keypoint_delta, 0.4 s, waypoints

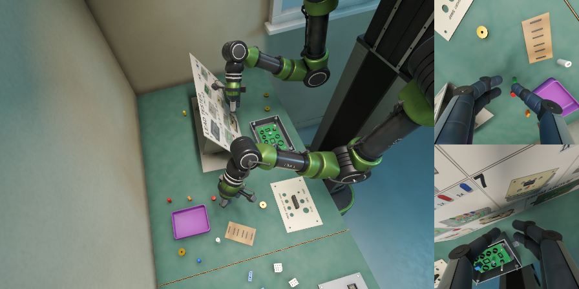R -1 804 667, 0 100 0, 14 0 99, 19, tips 0 -19 145, 12 18 147, -12 18 147. L -24 828 292, -1 100 5, -64 3 -77, 15, tips 0 17 146, 12 -15 147, -12 -16 147. Base. Camera 926, -8 85 52, 100 9 0

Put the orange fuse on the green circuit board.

R500500501501500503500500494t500500500i500500500m500500500 L352512523504499502486499503t500500499i500500499m500500500 B500500500
